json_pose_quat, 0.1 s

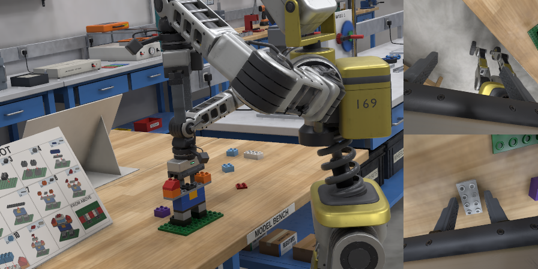R 392 -261 16, 0 0 -100, 54 84 0, 46. L 311 290 380, 0 0 -100, 0 -100 0, 110. Base. Camera 144 1558 628, 10 -97 -23, -99 -9 -8
{"right": {"position": [0.392, -0.261, 0.016], "rotation": [0.000, 0.281, 0.960, 0.000], "gripper": 0.046}, "left": {"position": [0.311, 0.290, 0.380], "rotation": [0.000, 1.000, 0.001, 0.000], "gripper": 0.110}, "base": [0.000, 0.000, 0.000]}

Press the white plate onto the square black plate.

{"right": {"position": [0.392, -0.261, 0.014], "rotation": [0.001, 0.281, 0.960, 0.000]}}
